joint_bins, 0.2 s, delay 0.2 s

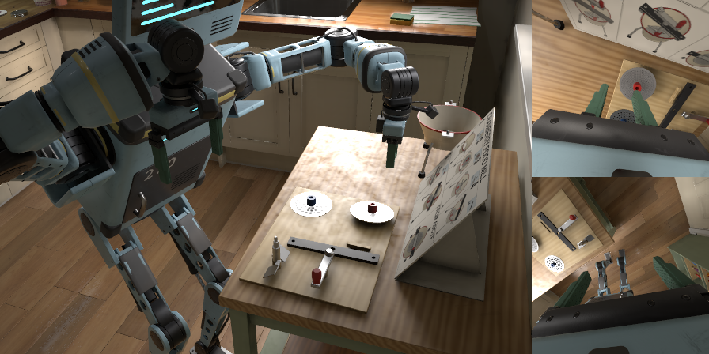R joints 160 39 -89 105 -52 106 -108, 397 -170 389, 0 0 -100, 0 -100 0, 110. L joints 136 69 -102 104 96 -91 58, 485 402 154, 1 0 -100, 39 -92 1, 43. Torso joints 368. Base. Camera 1018 -642 853, -57 61 -55, 75 67 -4

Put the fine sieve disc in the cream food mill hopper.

128 128 128 128 128 128 128 255 118 123 126 135 122 139 140 75 128 128 128 128
